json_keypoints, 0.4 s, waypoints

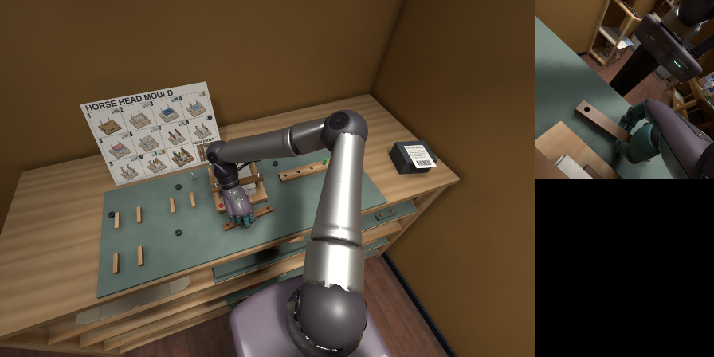R 418 69 31, 0 1 -100, -99 -15 0, 17, tips 15 30 124, 24 62 125, 6 62 125, -10 40 62, -21 39 56. Base. Camera 15 129 750, 59 -20 -78, -32 -95 0
{"arm": {"points": [418.0, 68.1, 151.3, 436.2, 71.7, 31.4, 399.7, 66.2, 31.3], "thumb": [15.4, 29.9, 124.0], "index": [23.5, 62.1, 124.9], "middle": [5.8, 61.6, 125.3], "ring": [-9.7, 40.2, 62.1], "little": [-20.7, 39.0, 56.3]}, "base": [0.0, 0.0, 0.000]}

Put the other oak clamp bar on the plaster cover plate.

{"arm": {"points": [420.6, 68.2, 233.7, 431.4, 69.7, 113.7, 409.3, 66.4, 113.7], "thumb": [16.7, 46.6, 118.9], "index": [22.6, 54.6, 122.7], "middle": [5.8, 53.4, 122.0], "ring": [-9.7, 40.2, 59.4], "little": [-20.7, 39.5, 53.3]}, "base": [-0.1, -0.4, 0.000]}
